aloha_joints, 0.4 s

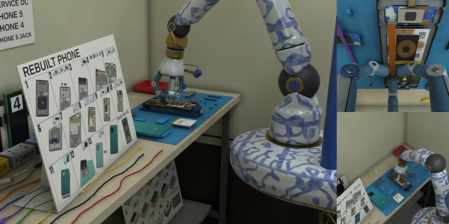R joints 3 18 -9 113 8 40 -78, 498 -74 35, 15 1 -99, 48 87 8, 16, tips 0 -16 132, 14 8 132, -14 8 133. Torso joints 404. Base. Camera -145 1287 477, 41 -86 -31, -90 -43 0
[0.047, 0.321, -0.163, 1.976, 0.135, 0.702, -1.354, 0.11, 0.000, -0.016, 0.132, 0.014, 0.008, 0.132, -0.014, 0.008, 0.133, 0.404, 0.000, 0.000, 0.000]

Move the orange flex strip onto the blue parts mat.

[0.049, 0.326, -0.161, 1.982, 0.137, 0.691, -1.357, 0.09, 0.000, -0.014, 0.132, 0.012, 0.006, 0.132, -0.011, 0.006, 0.133, 0.404, 0.000, 0.000, 0.000]
